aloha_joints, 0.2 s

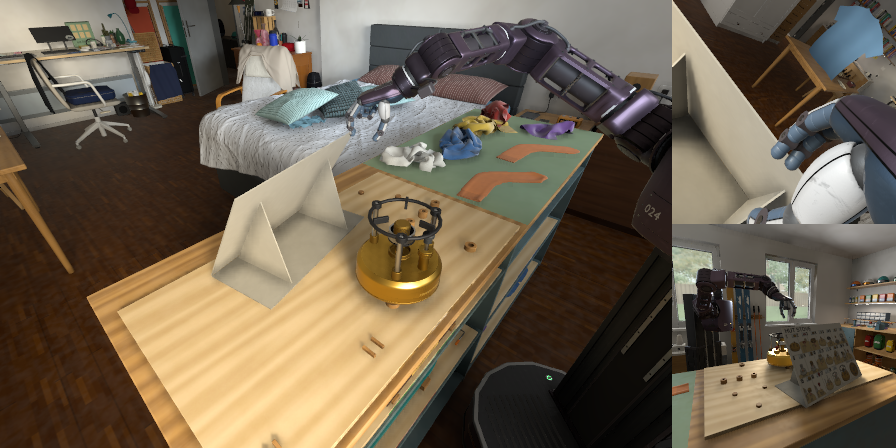R joints 127 39 -123 82 77 -56 60, 647 -233 320, 21 -5 -98, 95 -21 21, 38, tips 13 14 104, 20 65 105, 5 65 105, -8 34 55, -18 33 50. Torso joints 684. Base. Camera 722 469 573, -1 -82 -58, -100 2 -1
[2.213, 0.686, -2.147, 1.432, 1.346, -0.980, 1.050, 0.47, 0.013, 0.014, 0.104, 0.020, 0.065, 0.105, 0.005, 0.065, 0.105, -0.008, 0.034, 0.055, -0.018, 0.033, 0.050, 0.684, 0.000, 0.000, 0.000]

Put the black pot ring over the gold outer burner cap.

[2.191, 0.763, -2.145, 1.453, 1.092, -1.034, 1.245, 0.48, 0.013, 0.013, 0.104, 0.020, 0.065, 0.105, 0.005, 0.066, 0.105, -0.008, 0.033, 0.055, -0.017, 0.033, 0.050, 0.685, 0.000, 0.000, 0.000]
